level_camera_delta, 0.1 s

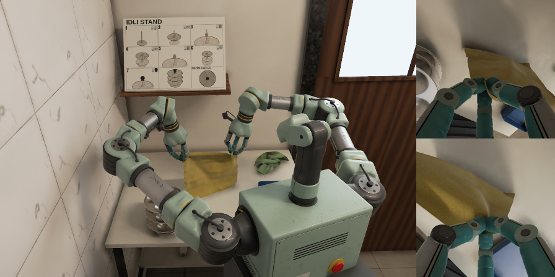R 90 741 1153, -26 96 4, 93 24 29, 0, tips 0 -6 147, 6 2 146, -10 6 148. L -112 732 1100, 20 96 17, 22 -22 95, 0, tips 0 9 148, 5 -4 149, -5 -5 148. Base. Camera 959, -1 51 86, 100 2 0

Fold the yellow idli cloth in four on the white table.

R512478460498500499505t500515491i484491489m519488488 L511472462498501499513t500482490i479513484m520513485 B500500500
